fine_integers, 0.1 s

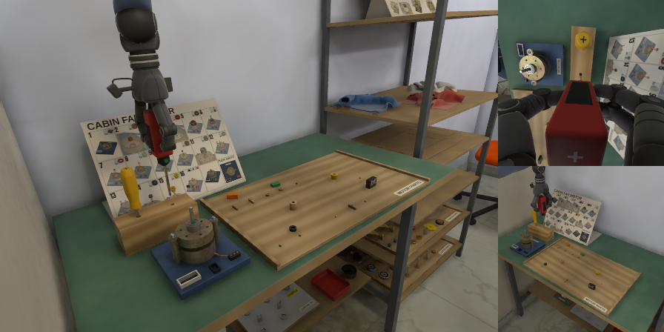R 872 71 224, -1 0 -100, 100 2 -1, 35, tips 0 -32 158, 15 26 160, -15 26 160. Base. Camera 193 267 445, 78 -50 -39, -56 -82 -7
87215,7111,22379,-21942,-22447,77,3517,0,-3205,15847,1517,2571,15961,-1517,2554,15995,0,0,0

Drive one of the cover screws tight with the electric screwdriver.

86990,7115,23222,-21941,-22448,86,2046,0,-906,14707,1517,596,15046,-1517,486,15058,-1,-7,-5
